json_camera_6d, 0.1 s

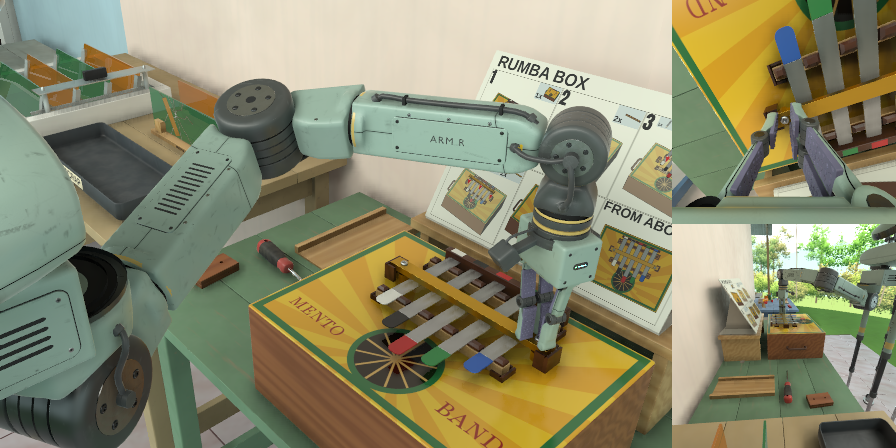R 252 130 834, 0 87 50, -36 -47 81, 15. Base. Camera 737, 0 -87 -50
{"arm": {"position": [0.252, 0.130, 0.834], "rotation": [-0.934, 0.181, -0.306, -0.356, -0.467, 0.809], "gripper": 0.015}, "base": [0.000, 0.000, 0.000]}

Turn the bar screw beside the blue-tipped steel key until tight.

{"arm": {"position": [0.254, 0.131, 0.835], "rotation": [-0.645, 0.378, -0.665, -0.764, -0.317, 0.561], "gripper": 0.015}, "base": [0.000, 0.000, 0.000]}
